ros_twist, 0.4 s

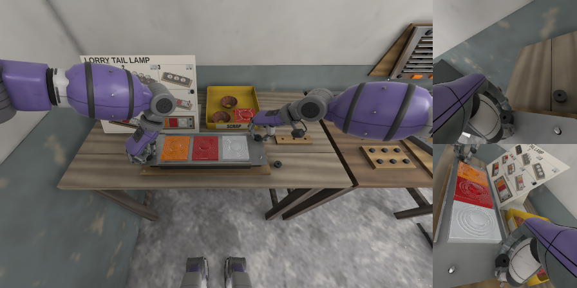R 470 -158 57, 0 0 -100, 57 82 0, 19, tips 16 30 124, 23 64 125, 6 63 124, -10 43 56. L 388 237 57, 0 0 -100, 63 -78 0, 19, tips 14 -29 124, 24 -63 124, 6 -64 125, -10 -43 56. Base. Head 0 54. Camera 111 0 514, 58 0 -81, 0 -100 0

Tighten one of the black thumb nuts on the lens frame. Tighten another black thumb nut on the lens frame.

right_twist: {linear: {x: 0.001, y: 0.001, z: 0.000}, angular: {x: 0.00, y: 0.00, z: 0.27}}
right_gripper: {position: 0.024}
right_thumb: {thumb_x: -0.003, thumb_y: -0.031, thumb_z: 0.006}
right_index: {index_x: 0.003, index_y: 0.019, index_z: 0.003}
right_middle: {middle_x: 0.000, middle_y: 0.014, middle_z: 0.003}
right_ring: {ring_x: 0.000, ring_y: 0.000, ring_z: 0.000}
left_twist: {linear: {x: 0.001, y: 0.000, z: -0.002}, angular: {x: 0.00, y: 0.00, z: 0.27}}
left_gripper: {position: 0.024}
left_thumb: {thumb_x: 0.000, thumb_y: 0.030, thumb_z: 0.006}
left_index: {index_x: 0.004, index_y: -0.017, index_z: 0.003}
left_middle: {middle_x: 0.000, middle_y: -0.016, middle_z: 0.004}
left_ring: {ring_x: 0.000, ring_y: 0.000, ring_z: 0.000}
cmd_vel: {linear: {x: 0.000, y: 0.000}, angular: {z: 0.000}}
head: {pan: 0.00, tilt: 0.00}
